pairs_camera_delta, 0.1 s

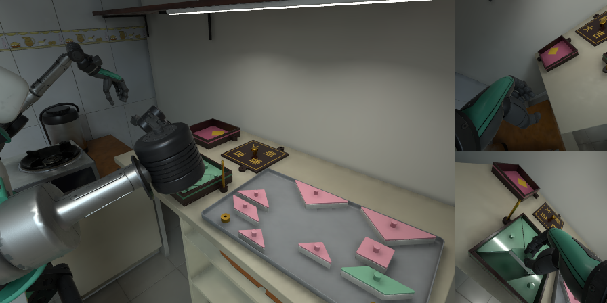R -157 43 898, 4 89 45, 58 -38 72, 6, tips 15 35 124, 23 56 126, 7 56 126, -10 42 57, -22 41 52. L -441 -206 1058, 4 89 46, -61 39 -69, 36, tips 15 -22 125, 21 -72 126, 4 -73 125, -12 -73 122, -27 -75 109. Base. Camera 529, -3 -89 -46

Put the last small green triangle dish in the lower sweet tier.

R: position x=+0 y=+2 z=+1 rotation rx=+0.8 ry=-0.2 rz=-0.7 grip=-6 thumb thumb_x=+0 thumb_y=+6 thumb_z=-2 index index_x=-1 index_y=-3 index_z=-1 middle middle_x=+0 middle_y=-3 middle_z=-2 ring ring_x=+0 ring_y=+0 ring_z=+0 little little_x=+0 little_y=+0 little_z=+0 | L: position x=+0 y=+0 z=+0 grip=+1 thumb thumb_x=+0 thumb_y=+0 thumb_z=+0 middle middle_x=+0 middle_y=+0 middle_z=+0 ring ring_x=+0 ring_y=+0 ring_z=+0 little little_x=+0 little_y=+0 little_z=+0 | base forward=+0 left=+0 turn_left=+0.0
